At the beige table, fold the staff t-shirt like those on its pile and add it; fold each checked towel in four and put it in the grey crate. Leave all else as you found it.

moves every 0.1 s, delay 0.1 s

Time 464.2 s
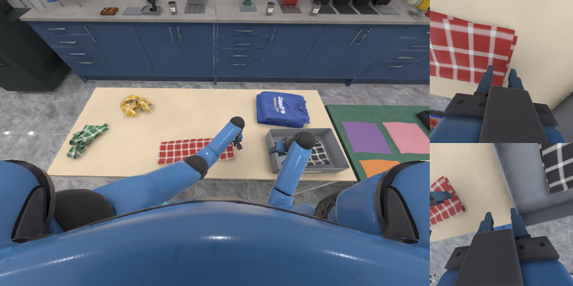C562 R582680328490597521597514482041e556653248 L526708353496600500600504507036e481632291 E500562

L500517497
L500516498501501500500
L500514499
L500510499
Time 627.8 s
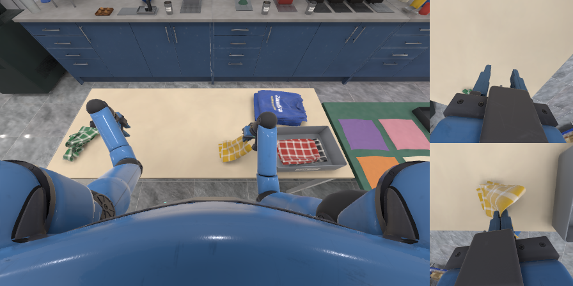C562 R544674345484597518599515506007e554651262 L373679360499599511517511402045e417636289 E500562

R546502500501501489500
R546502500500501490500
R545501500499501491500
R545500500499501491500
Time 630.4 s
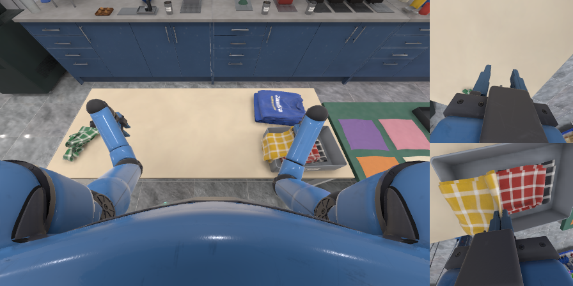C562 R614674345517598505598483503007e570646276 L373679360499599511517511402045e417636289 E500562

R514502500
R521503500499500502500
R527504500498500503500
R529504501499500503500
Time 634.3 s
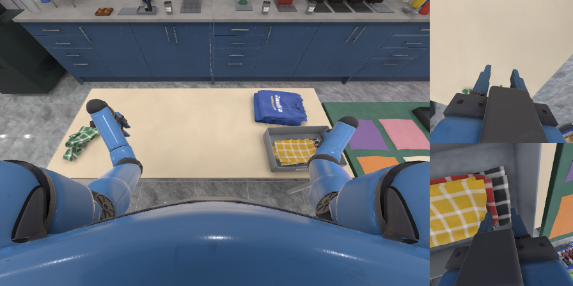C562 R667694346520598500598480504041e599627290 L373679360499599511517511402045e417636289 E500562

R494463500
R490464500500500500500
R492479499
R497494500
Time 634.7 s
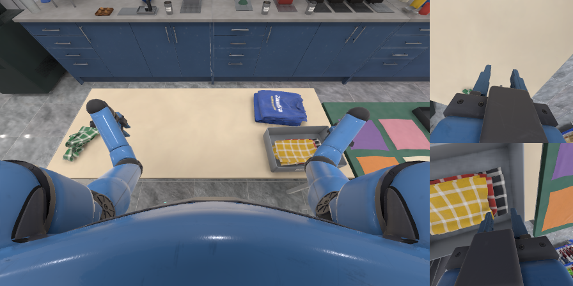C562 R664679346521598500598479504041e597629289 L373679360499599511517511402045e417636289 E500562

hold
hold
hold
hold
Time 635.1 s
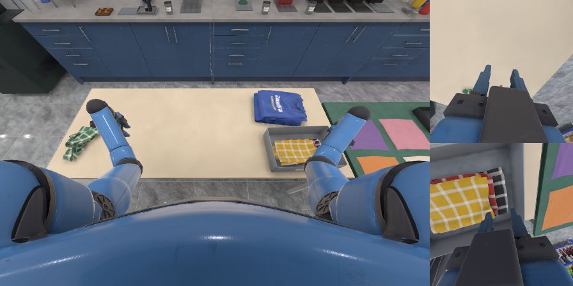C562 R664679346520598500598480504041e597629289 L373679360499599511517511402045e417636289 E500562

R490498499502503501500
R479496499505505503500
R467496499507508505500
R458495500509511507500
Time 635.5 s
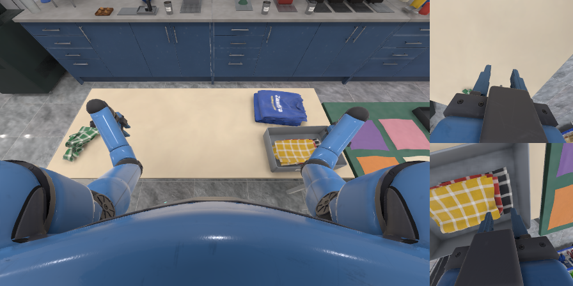C562 R658678346518598504598482497041e594632287 L373679360499599511517511402045e417636289 E500562

R455495500510512507500
R455495500510512507500
R454495500510511508500
R455495500510511508500
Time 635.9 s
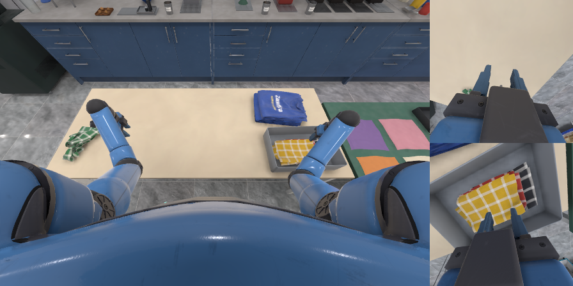C562 R638675346509598516597494478041e584640279 L373679360499599511517511402045e417636289 E500562

R457495500509512508500
R458496500507512509500
R462497499504512511500
R466499498502511512500
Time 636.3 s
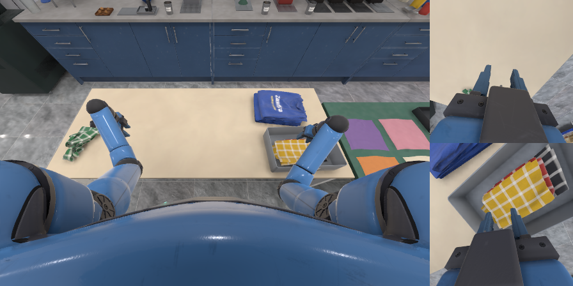C562 R619673346501596527591510461041e575646271 L373679360499599511517511402045e417636289 E500562

R468500499501511513500
R468500499500511514500
R468499499500510513500
R468499499501510513500
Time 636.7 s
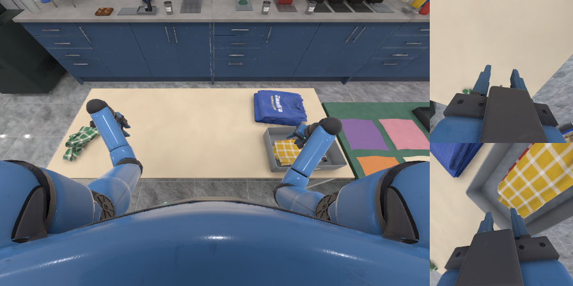C562 R604673345487595529579527446041e570648268 L373679360499599511517511402045e417636289 E500562

R468499499501511513500
R468499498500511513500
R469499498498510513500
R469500498496509514500
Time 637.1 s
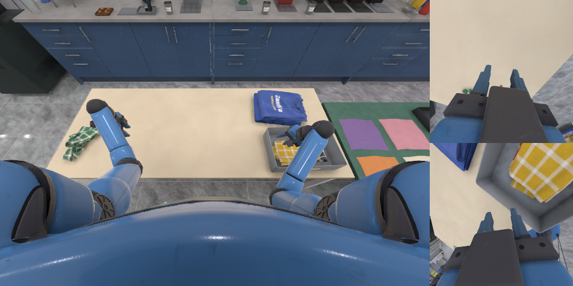C562 R590673345474591533563542434041e566650263 L373679360499599511517511402045e417636289 E500562

R469500498495508514500
R468500497494508513500
R468499497493508513500
R469499497493507514500
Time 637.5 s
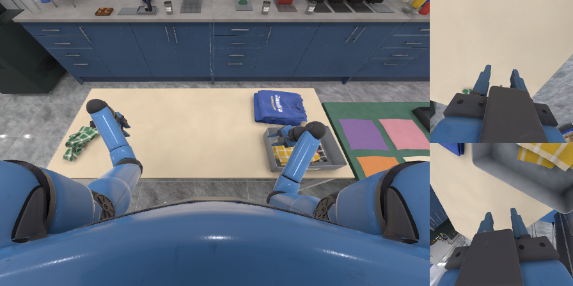C562 R575673344460587529544546423041e564651261 L373679360499599511517511402045e417636289 E500562

R469500497494507514500
R470500497494508513500
R476499498495506510500
R483499499497504508500
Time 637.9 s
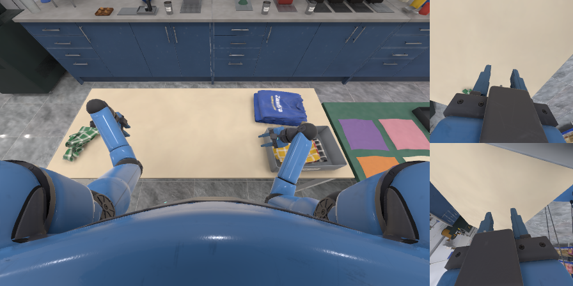C562 R562673342447580526525545414041e561651259 L373679360499599511517511402045e417636289 E500562

R491500499498502505500
hold
R500499500500500500500
hold
hold
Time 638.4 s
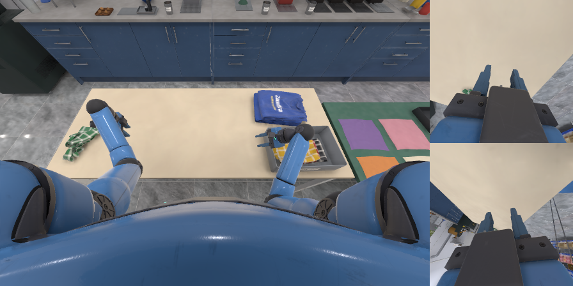C562 R559673342443578526520544412041e560652258 L373679360499599511517511402045e417636289 E500562

B500503500
B501509500
B502516500
B503522500
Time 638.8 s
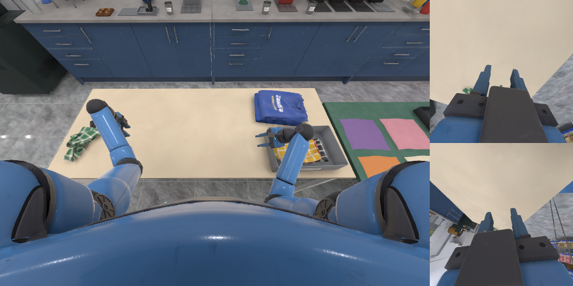C562 R558673342443578526520544413041e560652258 L373678360499599511517511402045e416636289 E500562

B503528500
B504533500
B505539500
B506544500
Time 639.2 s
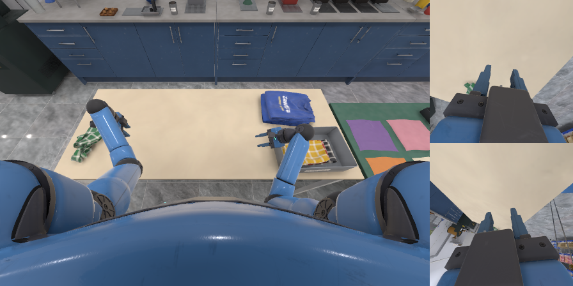C562 R559673342443578526520544413041e563652258 L373679360499599511517511402045e419636288 E500562

B506548500
B506552500
B507556500
B507559500
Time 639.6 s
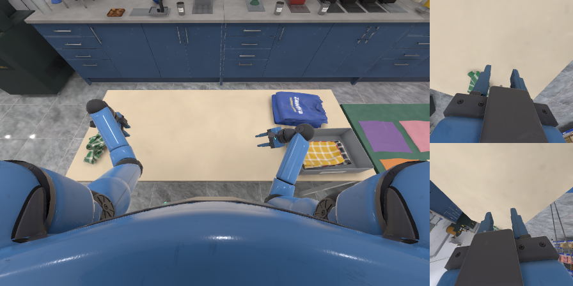C562 R558673342443578526520544412041e563652257 L373678360499599511517511402045e420636288 E500562

B507561500
B508563500
B508564500
B508564500
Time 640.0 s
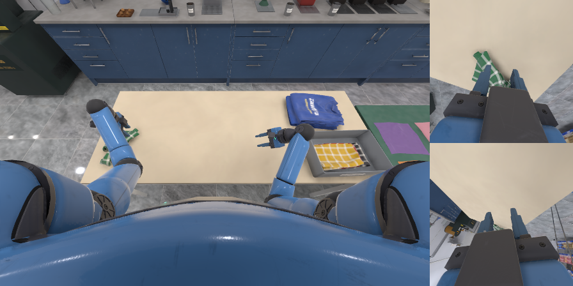C562 R559673342443578526520544413041e564652258 L373679360499599511517511402045e420636288 E500562

B508563500
B508563500
B508562500
B507560500
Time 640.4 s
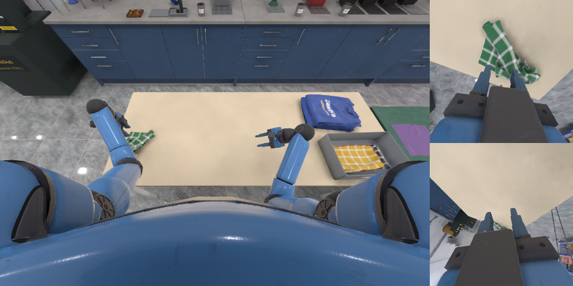C562 R559673342443578526520544412041e564652257 L373679360499599511517511402045e421636288 E500562

B507556500
B507553500
B506549500
B505545500
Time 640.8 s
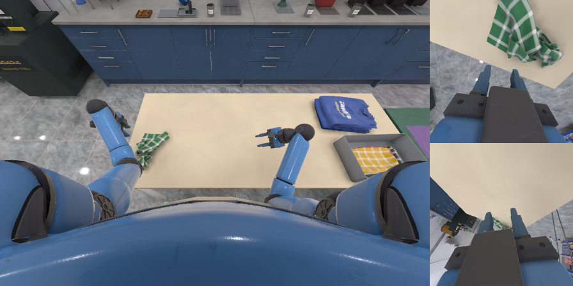C562 R559673342443578526520544412041e564652258 L373679360500599511517511402045e420636288 E500562

B505540500
B504535500
B504529500
B503523500
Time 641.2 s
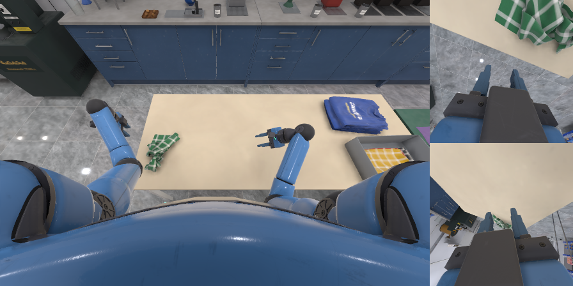C562 R559673342443578526521544412041e563652258 L374679360500599511517511402045e419636288 E500562

B502517500
B501511500
hold
hold
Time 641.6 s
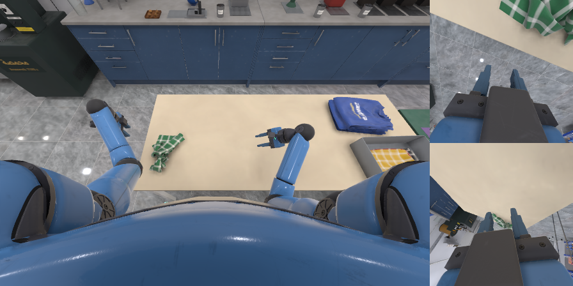C562 R559673342443578526521544412041e561652258 L374679360500599511517511402045e418636288 E500562

hold
hold
hold
hold
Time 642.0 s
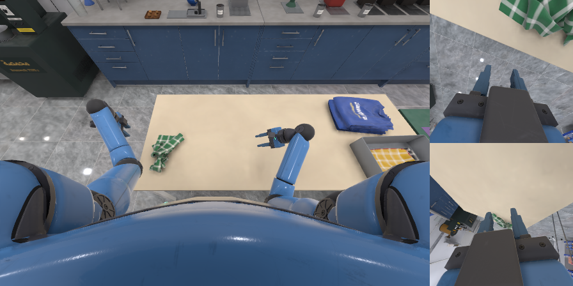C562 R558673342443578526520544413041e560652258 L373678360499599511517511402045e416636289 E500562

hold
hold
hold
L509500500500497500495
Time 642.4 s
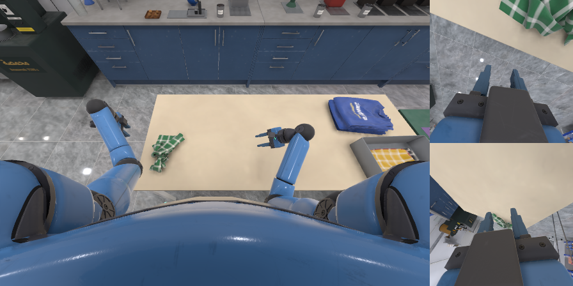C562 R559673342443578526520544412041e561652258 L373679360499599511517511402045e417636289 E500562

L519502501499495500500
L529504503499492499500
L536506503499489499500
L539506503498489499500
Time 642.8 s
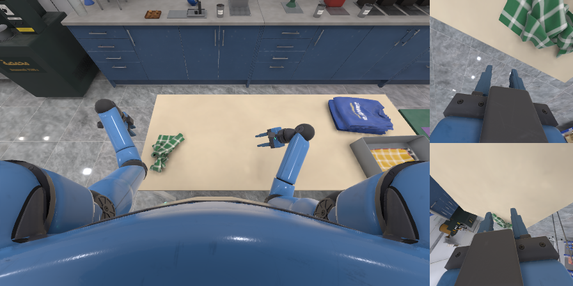C562 R559673342443578526520544412041e561652258 L383680361499600510527510404040e421638288 E500562

L540505503498489498500
L540505504499488498500
L540506503498488499500
L539507503498489499500
